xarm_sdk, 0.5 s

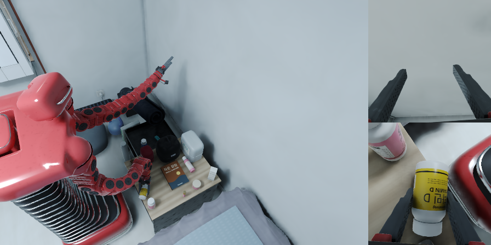R 394 -157 449, -27 -33 -90, -78 63 0, 50. L 920 413 1069, 88 33 35, 16 48 -86, 80. Camera 211 -844 2070, 37 53 -76, 86 -51 6
right.set_servo_cartesian([394.2, -156.8, 448.6, -180.0, -25.2, -128.9])
right.set_gripper_position(534)
left.set_servo_cartesian([919.8, 413.4, 1068.5, -68.1, 21.4, -61.1])
left.set_gripper_position(850)

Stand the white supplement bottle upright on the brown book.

right.set_servo_cartesian([431.1, -163.4, 520.4, -169.8, -19.0, -138.1])
right.set_gripper_position(430)
left.set_servo_cartesian([919.7, 413.4, 1068.5, -68.1, 21.4, -61.2])
